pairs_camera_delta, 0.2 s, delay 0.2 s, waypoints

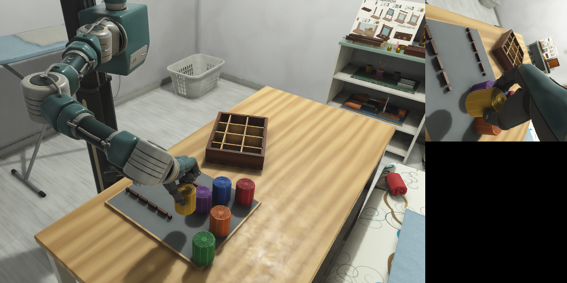R -70 125 808, 29 76 58, 8 -62 78, 35, tips 17 21 125, 21 72 126, 4 71 126, -10 40 66, -21 39 59. Base. Camera 689, 4 -83 -56

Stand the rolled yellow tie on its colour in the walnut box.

position x=+41 y=-83 z=+52 rotation rx=-0.2 ry=-8.9 rz=-5.0 grip=-4 thumb thumb_x=+0 thumb_y=+2 thumb_z=-1 index index_x=+0 index_y=-2 index_z=+0 middle middle_x=+0 middle_y=-1 middle_z=+0 ring ring_x=+0 ring_y=+0 ring_z=+0 little little_x=+0 little_y=+0 little_z=+0 | base forward=+0 left=+0 turn_left=+0.1
